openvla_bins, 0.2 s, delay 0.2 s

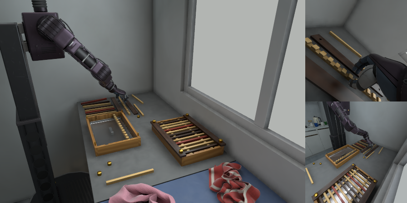R -216 0 1516, 10 91 41, 93 -24 29, 23, tips 13 22 104, 20 58 105, 5 57 105, -9 33 55, -18 33 50. Base. Camera 614, -1 -92 -38

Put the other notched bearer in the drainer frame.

128 134 130 128 128 128 46 128 127 129 128 128 128 128 128 129 128 129 128 129 128 128 128 128 128
